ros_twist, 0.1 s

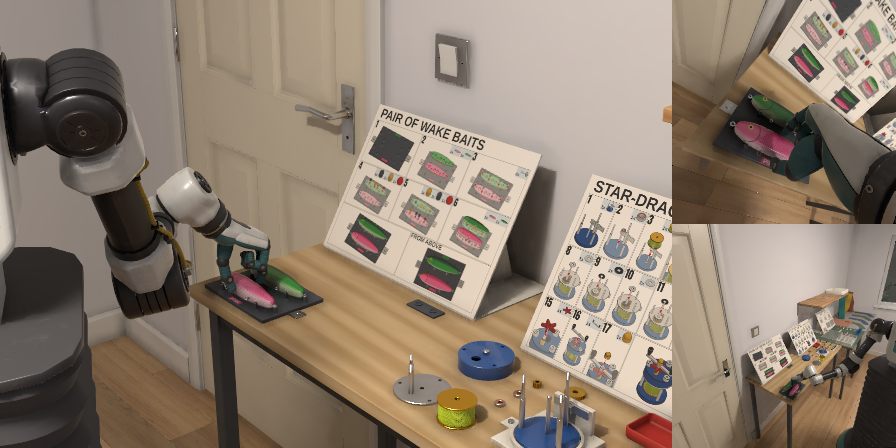R 508 -418 38, 1 -2 -100, 36 -93 2, 26, tips 15 19 124, 15 74 125, 7 45 64, -10 42 57, -22 41 52. Base. Camera -1195 -222 837, 91 -19 -38, -22 -98 -2

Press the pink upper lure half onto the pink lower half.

twist: {linear: {x: 0.000, y: 0.000, z: 0.000}, angular: {x: 0.00, y: 0.00, z: 0.00}}
gripper: {position: 0.028}
thumb: {thumb_x: 0.000, thumb_y: 0.000, thumb_z: 0.000}
index: {index_x: -0.001, index_y: -0.013, index_z: 0.000}
middle: {middle_x: -0.005, middle_y: 0.000, middle_z: 0.018}
ring: {ring_x: 0.000, ring_y: -0.007, ring_z: 0.019}
little: {little_x: -0.001, little_y: -0.005, little_z: 0.011}
cmd_vel: {linear: {x: 0.000, y: 0.000}, angular: {z: 0.00}}
